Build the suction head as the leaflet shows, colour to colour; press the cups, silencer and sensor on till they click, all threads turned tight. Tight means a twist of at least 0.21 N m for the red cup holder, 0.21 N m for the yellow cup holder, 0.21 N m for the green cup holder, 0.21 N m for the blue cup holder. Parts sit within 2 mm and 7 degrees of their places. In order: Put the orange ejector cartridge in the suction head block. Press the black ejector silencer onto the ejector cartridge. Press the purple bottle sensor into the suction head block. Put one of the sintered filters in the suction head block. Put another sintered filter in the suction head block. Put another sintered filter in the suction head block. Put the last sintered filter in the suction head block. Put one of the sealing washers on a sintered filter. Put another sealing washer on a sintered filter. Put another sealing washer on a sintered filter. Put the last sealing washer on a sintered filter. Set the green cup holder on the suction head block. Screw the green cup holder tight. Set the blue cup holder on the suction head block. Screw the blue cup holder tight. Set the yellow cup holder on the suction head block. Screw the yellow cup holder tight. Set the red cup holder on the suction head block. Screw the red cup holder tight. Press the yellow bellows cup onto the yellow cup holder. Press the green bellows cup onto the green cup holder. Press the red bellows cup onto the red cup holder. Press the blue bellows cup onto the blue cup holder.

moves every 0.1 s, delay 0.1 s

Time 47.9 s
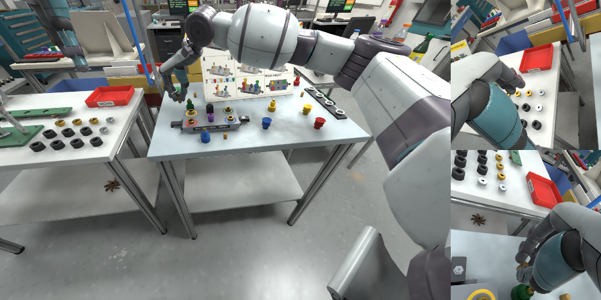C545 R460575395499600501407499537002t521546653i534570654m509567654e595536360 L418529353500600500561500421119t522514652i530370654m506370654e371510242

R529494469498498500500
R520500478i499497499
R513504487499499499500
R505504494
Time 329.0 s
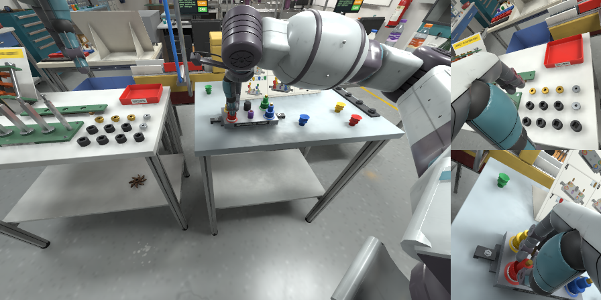C545 R507575376500600500515500599007t520544652i534572654m508571653e617540349 L418529353500600500561500421119t522514652i530370654m506370654e371511242

hold
hold
hold
Rt504517494i498492497m500494497
R499500501500498500500t502507498i499496499m500497499
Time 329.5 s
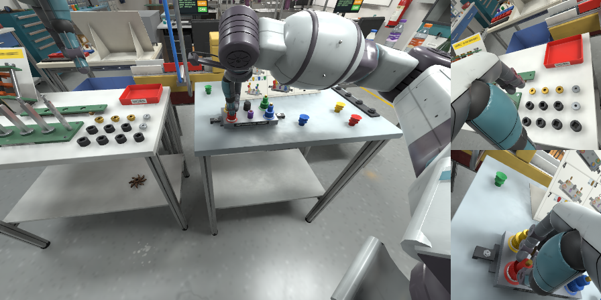C545 R507575376500600500515500599007t520544652i534572654m509571653e616540350 L418529353500600500561500421119t522514652i530370654m506370654e371511242

R499500501500497500500t500499500i500501500m500501500
R500500500500495500500
R500500500500493500500i500501500
R500500500500488500500t500500499i500501500m500502500
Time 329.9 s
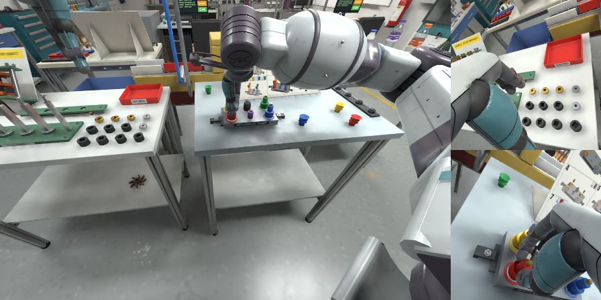C545 R507575376501600500508500600011t520542653i534574654m508572653e618540348 L418529353500600500561500421119t522514652i530370654m506370654e371511242

R500500501500476500500t500498500i500502500m500503500
R500500500500463500500t500496500i500504500m500505500
R501499500500455501500m500504500
R502499500499452501500i500501500m500502500
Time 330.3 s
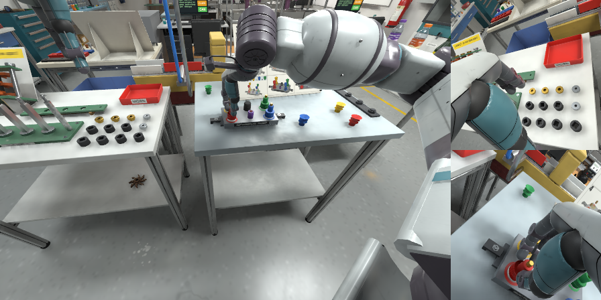C545 R506576376502600500465500594018t519539653i534578654m508576653e629539341 L418529353500600500561500421119t522514652i530370654m506370654e371511242

R502499501499453502500t501499500m500502500
R501500502499455502500i500500501m500502501
R500500502499457502500t501499501i500501501
R500499502499458501500t501499501
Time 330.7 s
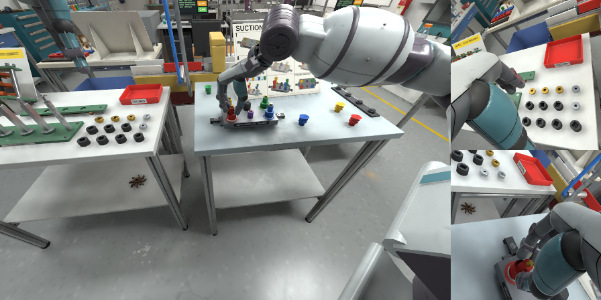C545 R507575376502600501416501555021t520538653i534578655m508579654e638537333 L418529353500600500561500421119t522514652i530370654m506370654e370511242

R500500501499458501500m501500500e498499503
R500500501499458501500i500501500
R500500501498457501500
R500501501498455500500e475505522
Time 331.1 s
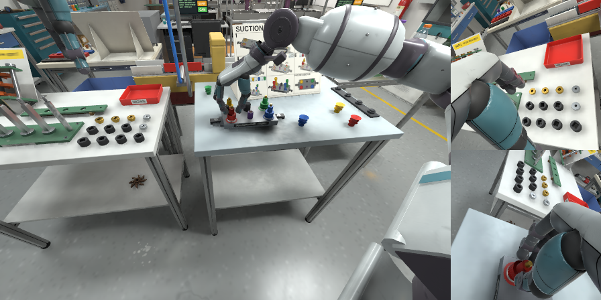C545 R507576376500600501400500500022t521537653i534579655m509579654e635538336 L418530353500600500561500421119t522514652i530370654m506370654e370511242

R499501502498451499500
R499499502499447499500
R498500500499444499500
R498500500499443499500e446507534
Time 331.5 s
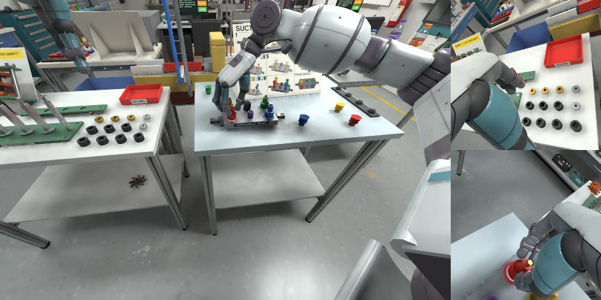C545 R507575377499600501424500435022t521537653i534579655m509579654e621541347 L418530353500600500561500421119t522514652i530370654m506370654e371511242

R498500500499446498500
R499499500499451498500
R499500499499467497500
hold
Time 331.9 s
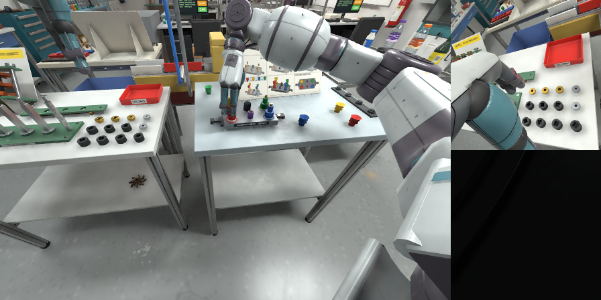C545 R506575377499600500478500402022t521537653i534579655m509579654e604544356 L418530353500600500561500421119t522514652i530370654m506370654e371511242

R501500500500497498500
R501500500
hold
Rt500504500i500496500m500498501
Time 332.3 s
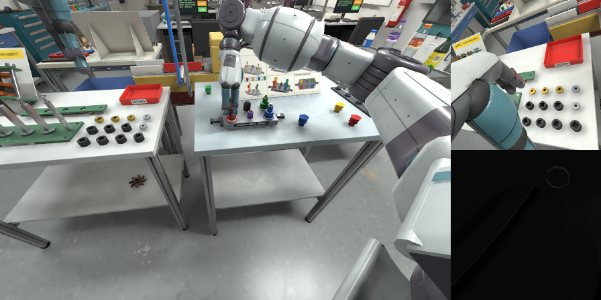C545 R506575377500600500481500402022t521537653i534579655m509579654e602544357 L418530353500600500561500421119t522514652i530370654m506370654e370511242

Rt500506500i500493500m500496501
Rt500506500m500495500
Rt500505500i500495500m500494500
Rt501508497i499496498m499497498
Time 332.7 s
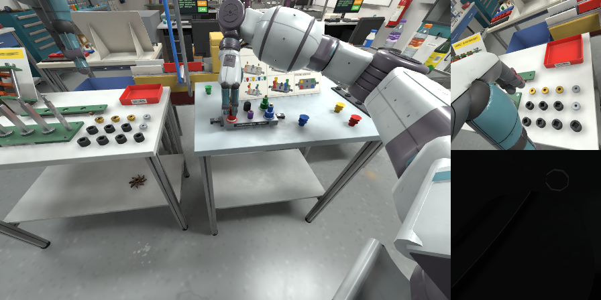C545 R506575377500600500481500402012t521541654i534573655m509574655e602544357 L418530353500600500561500421119t522514652i530370654m506370654e370511242

Rt502515495i498493497m499495497
R500500500500507500500t502517494i498493497m499495497
R501500500500523500500i498492497
R501499499500540500500t503520493i498490496m500494497e537494482
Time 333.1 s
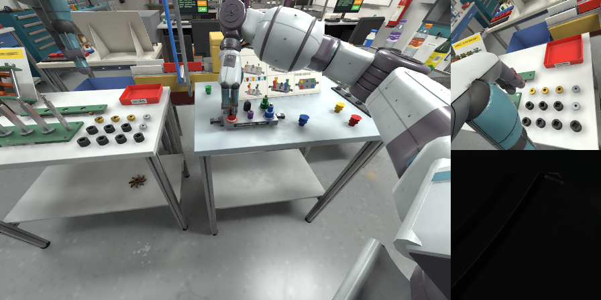C545 R506576377501600500469500405008t520544653i534573654m508571653e606544355 L418530353500600500561500421119t522514652i530370654m506370654e371511242

R501499499501552501500i498489496
R501499499501557501500t504521493i498489496m500493497
R501499499501558501500
R501499499501556502500
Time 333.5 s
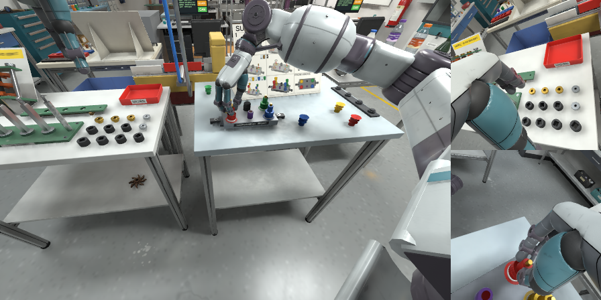C545 R507576377502600500413502451007t520544653i534572654m509571653e624541345 L418530353500600500561500421119t522514652i530370654m506370654e370511242

R500499499501552502500
R500499499501548502500t504520493
R500499499501545502500
R500499499501543502500t505518494i498490497m499494498
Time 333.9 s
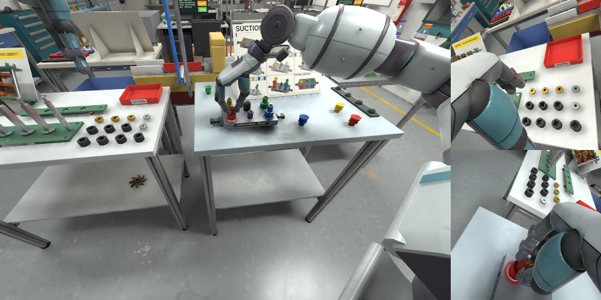C545 R507576376502600500401502517007t520544653i534572654m509571653e636538335 L418530353500600500561500421119t522514652i530370654m506370654e370511242

R499499499501543501500
R499500499501543501500
R499500499501543500500t505517495m500495498
R499500499501544500500t505516495i498491497m500496499e486501514
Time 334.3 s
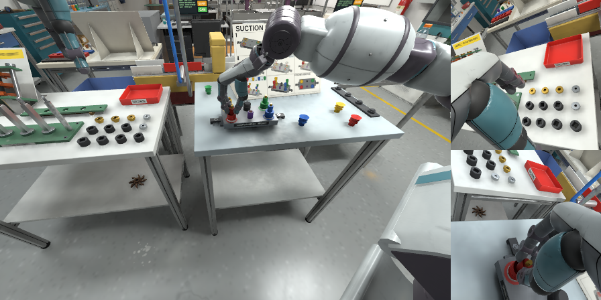C545 R507576376500600499428501569007t520544653i534572655m508571653e637537333 L418530353500600500561500421119t522514652i530370654m506370654e370511242

R498500500501547500500t504515495
R498500500501550499500t504514496i498492497m500497499
R498500500501550499500t504513496e455506535
R498500500501548498500m501498499
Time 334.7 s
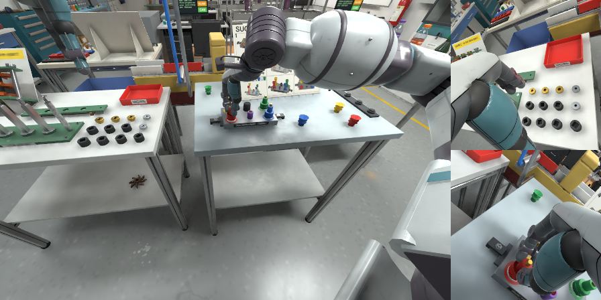C545 R507576376499600499486501599007t520544653i534572654m508571654e626539343 L418530353500600500561500421119t522514652i530370654m506370654e370511242

R499500500501533498500
R499500501501516498500
Rt505513496
hold
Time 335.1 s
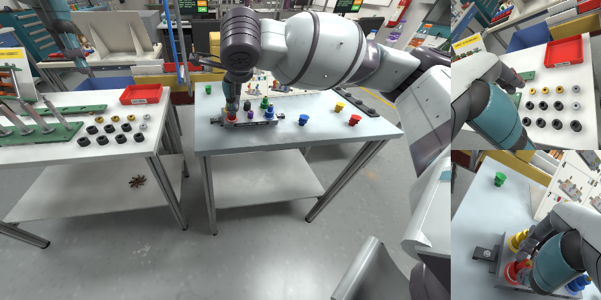C545 R507576376500600501516499599008t519544653i534572654m509571654e617540350 L418530353500600500561500421119t522514652i530370654m506370654e370511242

hold
R500500501500498499500t503508498i499495499m500499500
R500500501499497499500t500502500i500499500
R500500501499496500500t500499500i500501500m500501500
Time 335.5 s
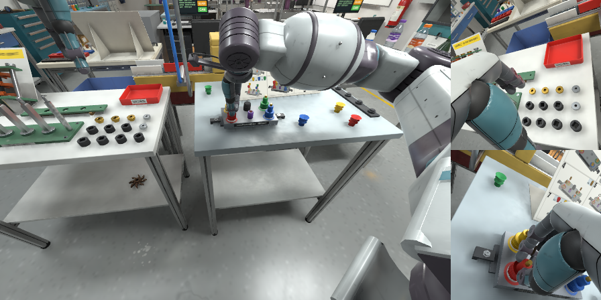C545 R507576376500600500514500599009t520543653i534572655m509571654e617540349 L418530353500600500561500421119t522514652i530370654m506370654e371511242

R499500501500495500500
R500500500500493500500i500501500m500502500
R500500500500488499500t500500499i500502500m500502500
R500500500500476500500t500497500i500504500m500505500
